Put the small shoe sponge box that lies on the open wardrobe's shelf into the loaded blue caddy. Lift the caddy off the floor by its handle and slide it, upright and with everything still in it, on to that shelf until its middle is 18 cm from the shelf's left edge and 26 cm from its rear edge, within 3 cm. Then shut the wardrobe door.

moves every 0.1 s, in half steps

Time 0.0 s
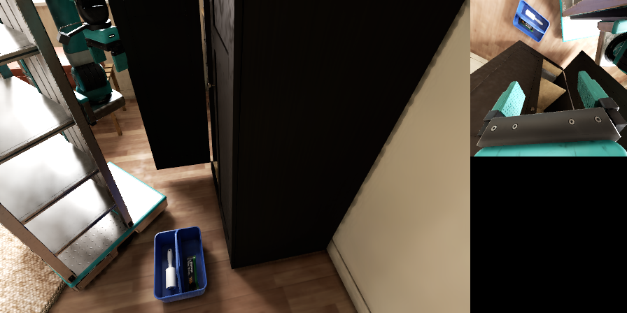C543 R403583445500600500416500554094e342533505

R498504504
R496502500
R496508500e541510459
R496516500e541518459
R496524502e541528460
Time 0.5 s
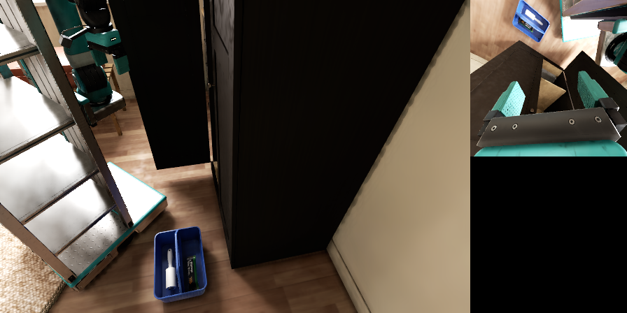C543 R403586445500600500416500554094e342534505

R496530502e541534460
R496538502e541540460
R496544500e541544460
R496552500e541546460
R496556502e541546460
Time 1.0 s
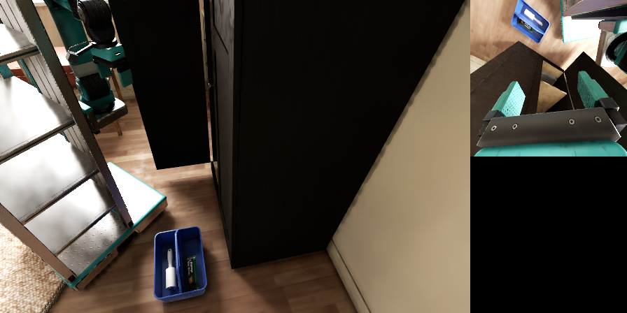C543 R403597445500600500416500554094e342544505

R496552502e539544460
R496544502e539544460
R496542500e539544460
R496540500e539544462
R496540500e539544462
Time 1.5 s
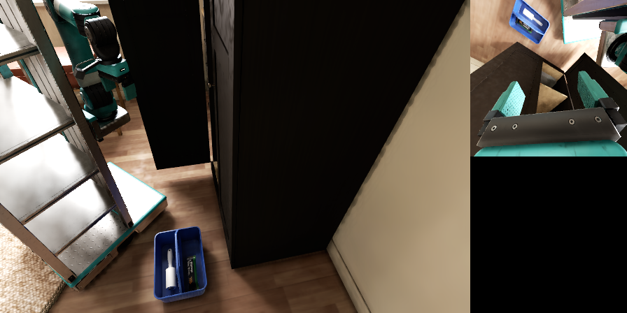C543 R403609445500600500416500554094e343555505

R496540502e539544462
R496544502e539544462
R496544502e539544462
R496542500e539544462
R498540500e537544462
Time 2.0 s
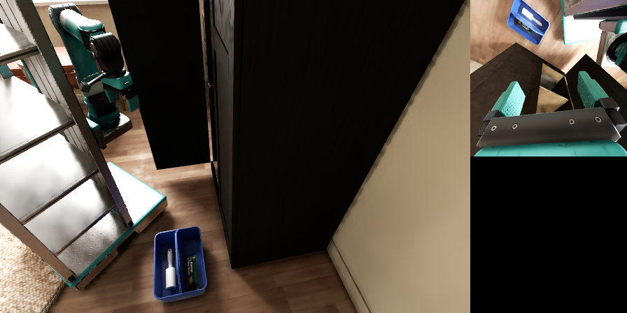C543 R403619445500600500416500554094e343566505

R498540502e536544464
R496544502e536546464
R496544502e536546464
R496546500e536546464
R498544500e536546464
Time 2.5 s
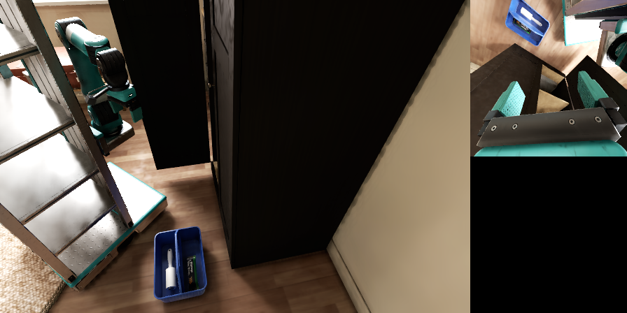C543 R403631445500600500416500554094e343578504

R496544500e536544466
R496544502e534544466
R496540502e534544466
R498544502e534546466
R498544502e534546466
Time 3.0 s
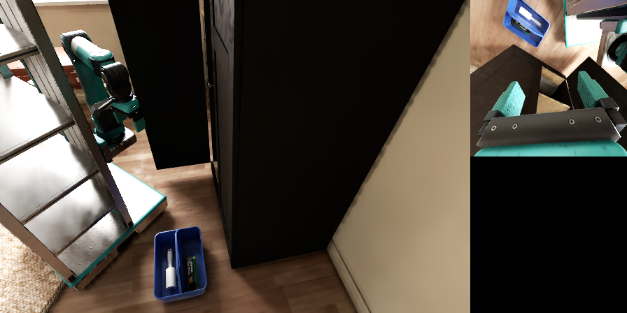C543 R403642445500600500416500554094e343589504

R496544500e534544466
R496542500e534544466
R498544500e534544468
R498544502e534546468
R496544502e532546468
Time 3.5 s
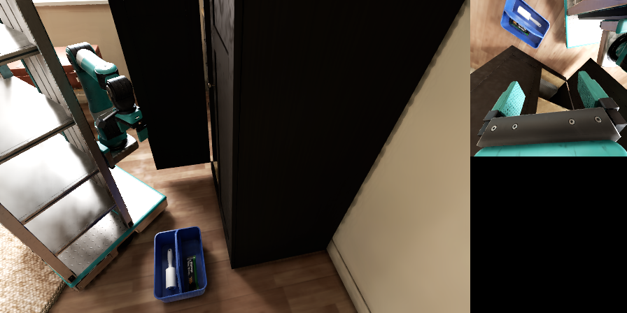C543 R403653445499600500416500554094e343600504

R496544502e532546468
R498544500e532546468
R498544500e532546468
R498540502e532544469
R496534502e532544469
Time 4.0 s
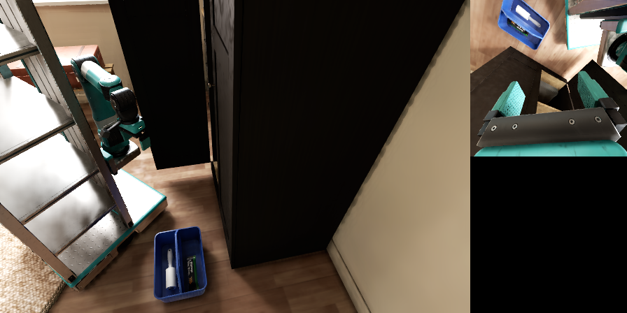C543 R403664445500600500416500554094e343612504

R496526500e532538469
R498518500e532524469
Re532512469
R498504502
hold
hold
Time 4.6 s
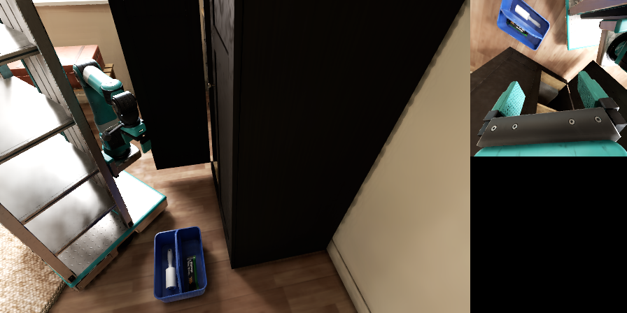C543 R403667445500600500416500554094e344617504

R496506500
R498518496500498500500
R501536492502494500500
R504564486502490502500
R504590480502488502500
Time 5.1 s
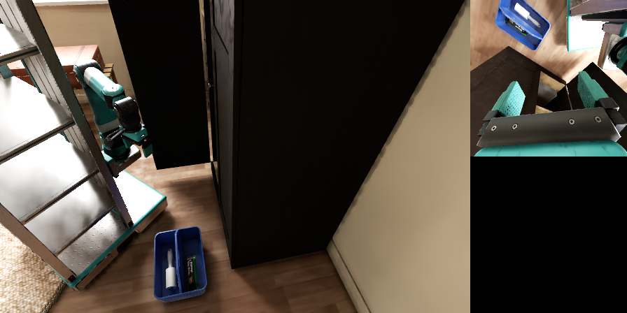C543 R403672443499600501414499551094e345617502

R505608476502484502500
R505612476502484502500
R505614476502482502500
R505614476502482502497
R505614476500482502500
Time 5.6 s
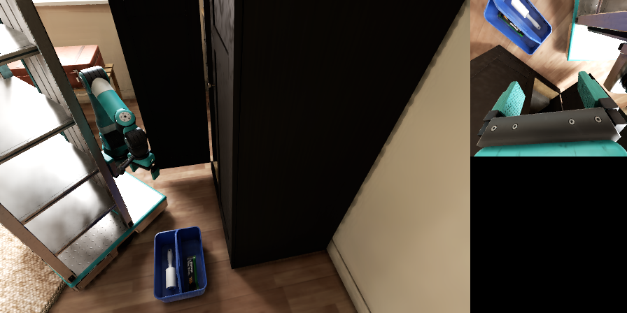C543 R405703437496600503407495537094e355619491

R505614476498482500490
R505612478498482500500
R505614478498482500491
R505616478498482500500
R503614478496482498492
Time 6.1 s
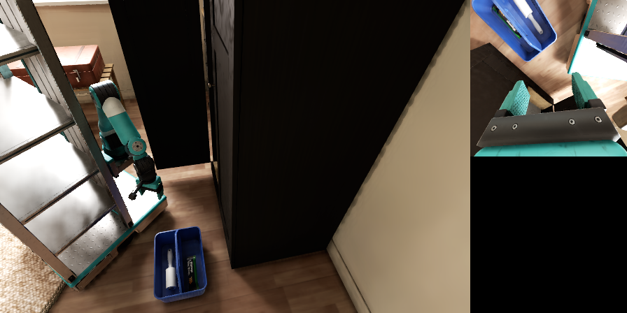C543 R407732431495600501402495521075e369626475

R503614478494482497500
R503612478494480497491
R502616480494480497500
R502614480492480497491
R502616480492480497500
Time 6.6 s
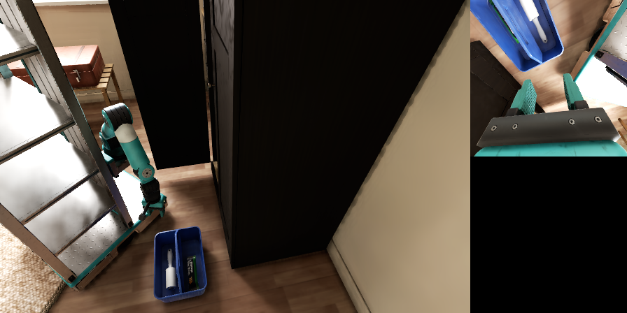C543 R408762425497600496400497504049e383641458

R504616480493480495497
R502616480491480495500
R502614482489480495500
R502610484489480495500
R504600484489482495500
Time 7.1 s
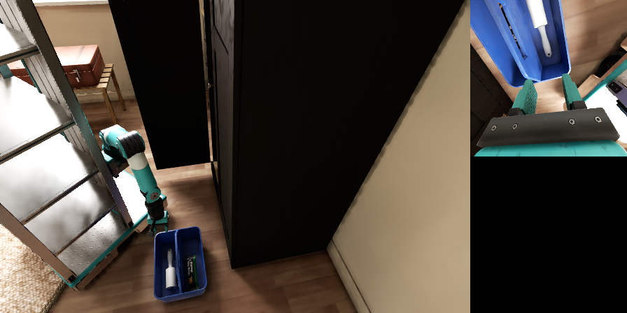C543 R409792420501599488401500486046e393665444

R501576488490486497500
R501550492492492497500
R500526496
R500508498
R500500500500500500500
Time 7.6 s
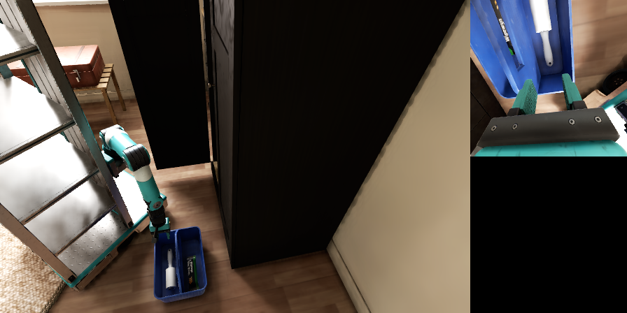C543 R409803419504598483402501479046e396676441

hold
hold
R498512504502500500500
R497530508504500500500
R497554512508500503500
R496576516510498503503
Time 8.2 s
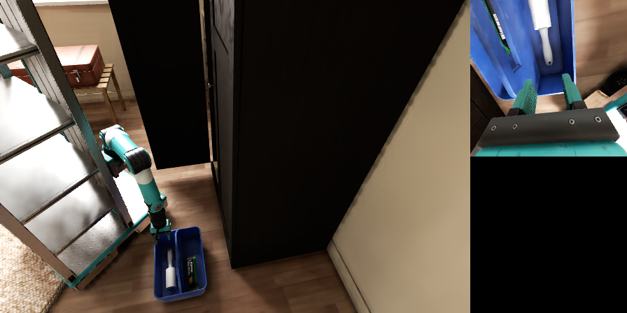C543 R409809420503599486402500479046e397681439

R498590514508498501500
R499598512506500501500
R497604508
R498600504502500500500
R498594502
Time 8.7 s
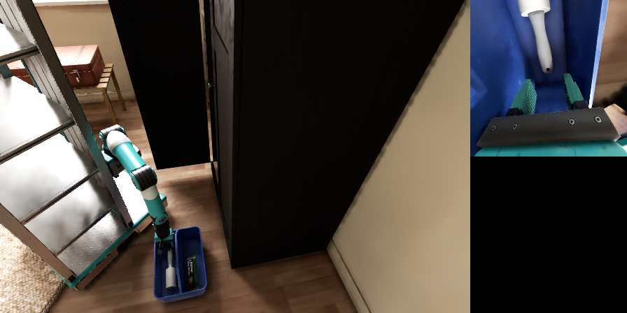C543 R409835422502600492402500478049e399706437

R500582500
R500568500
R500554500
R498534502
R498520502
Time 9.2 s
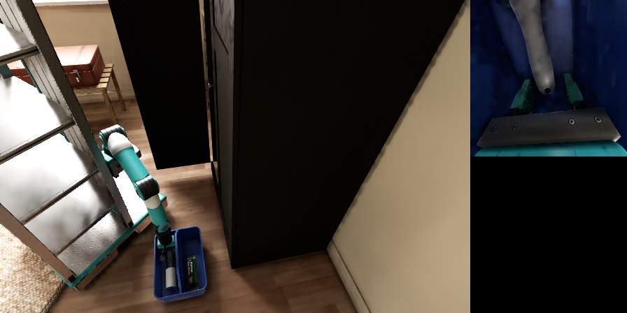C543 R409851422502600492402500478049e398723438

hold
R500504500
hold
R498500502500500500497
R498498502500500500496
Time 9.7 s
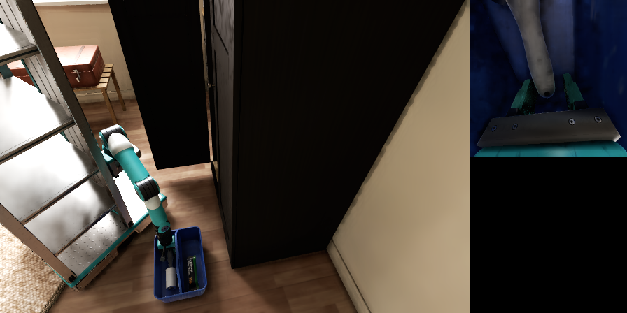C543 R409852422502600492402500478046e398724438

R498500500500500500497
hold
R500500502500500500497
hold
R500500502500500500497
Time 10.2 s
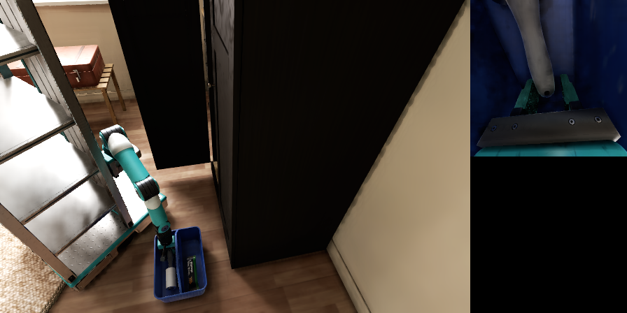C543 R409852422502600492402500478040e398724439

R498500500
R498500500500500500497
hold
R500500502498500498497
hold
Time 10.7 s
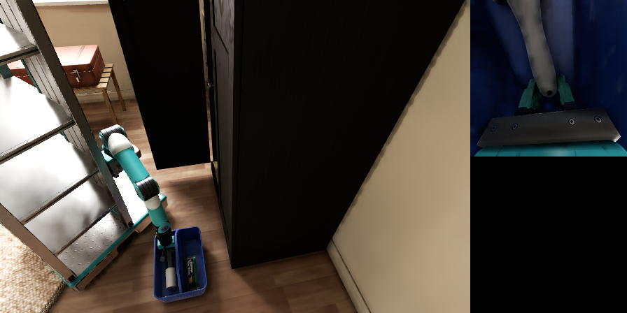C543 R409852422502600491402500478031e398724438

R498500502500500500497
hold
hold
R500500500
R500496500
R500486498
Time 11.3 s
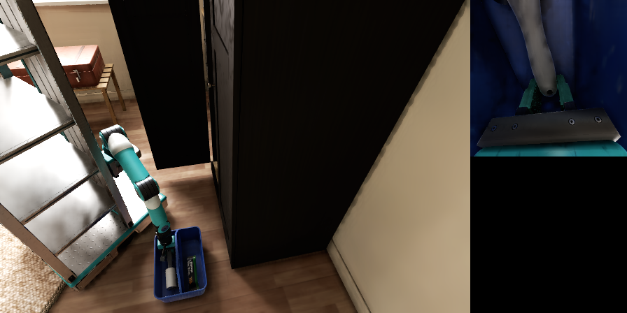C543 R409852422502600491402500478029e398724438

R501470494498500500500
R501452488496500500500
R504440482494500497500
R505436476492500497500
R505438470490500497500
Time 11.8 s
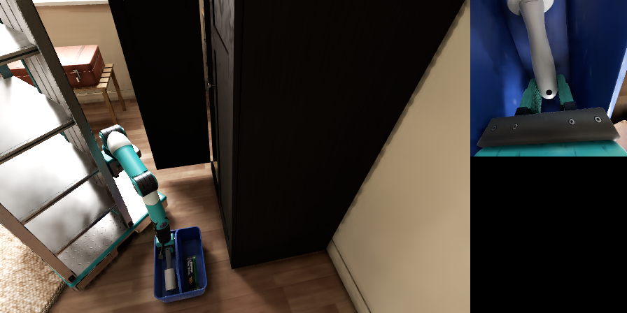C543 R410840418503599488402500478029e399711437

R508440465488500499500
R509442459486500498500
R509444455486500496500
R510450453486500496500
R510456451486500496500
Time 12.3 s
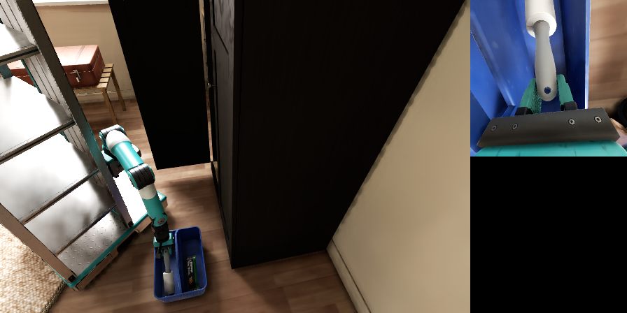C543 R412826409505597478402500478029e398699436

R509464457488500499500
R506474468490500499500
R502486482494500499500
hold
hold
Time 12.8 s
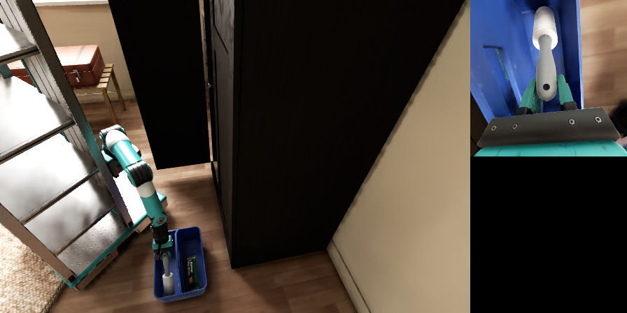C543 R414819400506595470402500478029e397695435

hold
hold
hold
R498502502
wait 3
R500500502500500500490
R498498502500500500490
R493484509502496502490
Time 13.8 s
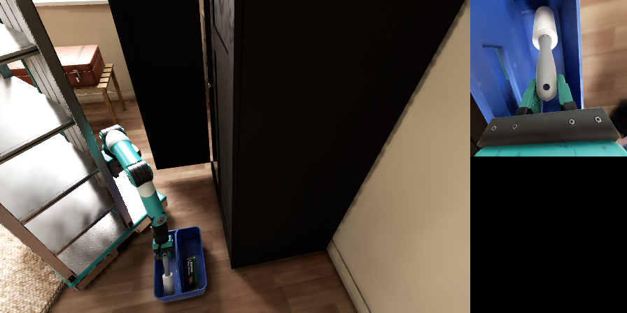C543 R413820401506595470402500478028e397695436

R486464518501490506500
R478434536503484510500
R470406553505478513500
R471388561507482511500
R476378568507488509500
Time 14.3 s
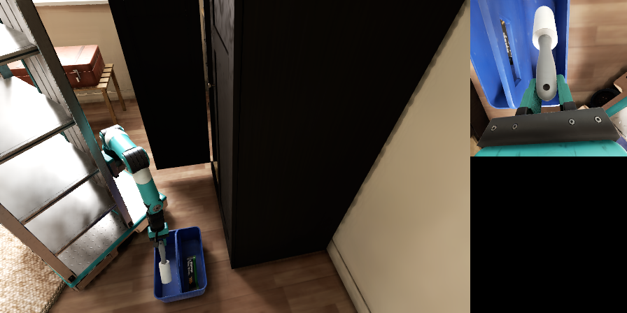C543 R408801411502597474407493465028e395674440

R484380571509498507500
R488380571510510501500
R495378574511520495500
R503380575509530491500
R513382576510536487500
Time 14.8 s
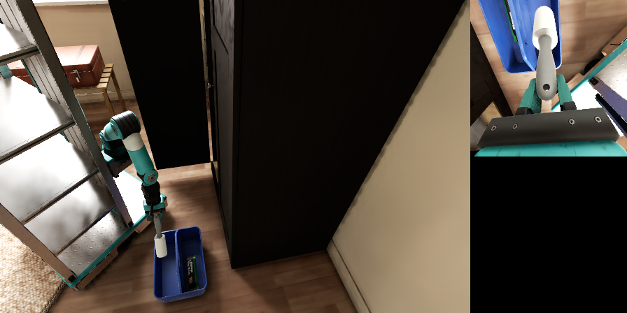C543 R406769429501598482403496475028e387644459

R521384577512540483500
R529382582512546479500
R535386583513548477500
R541388583515550478500
R543390582515548478500
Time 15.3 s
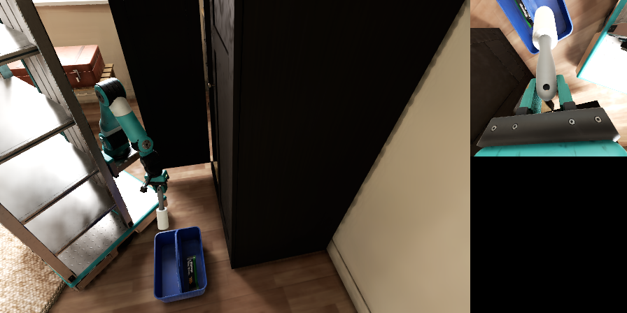C543 R413740450512599491402513515028e370624483

R547388582515550476500
R551388584517550474500
R554390585519550474500
R555392583519548476500
R557392583521548476500
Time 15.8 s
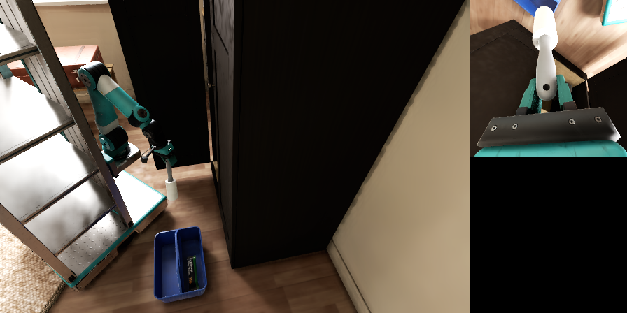C543 R426712471529596496423526558028e349617501

R558392585523548475500
R560394586525548475500
R563398584527546475500
R568400587529546475500
R572404587533548474500
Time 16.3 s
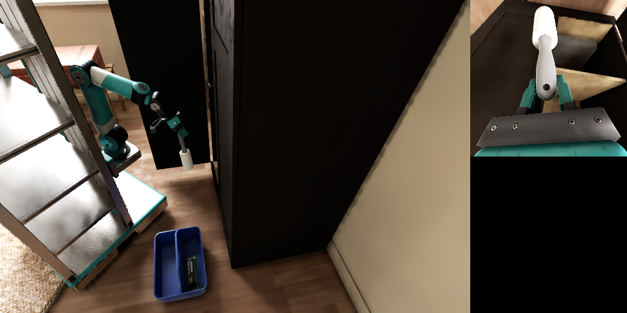C543 R442685492548588501460521589028e340617505

R581410586537548474500
R587420583539548474500
R597432580539548474500
R606444579541548473500
R616464572543546473500
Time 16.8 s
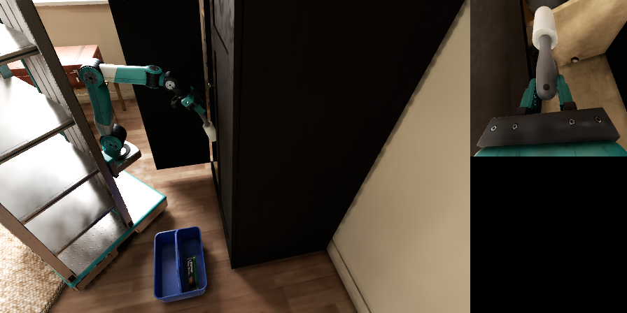C543 R466665512568574503505491599028e350617505

R623484565543544473500
R630506556541540475500
R631522548539538472500
R629536535537534472500
R630548527536532472500
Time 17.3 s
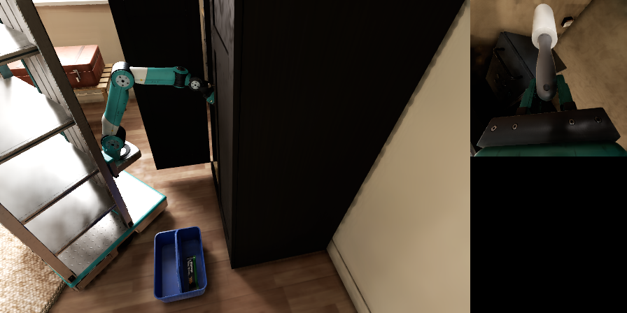C543 R499666526583555500531452582028e378625513

R629560519536528472500
R621564514534524472500
R620572508534522470500
R617580502532520469500
R607588494532516468500
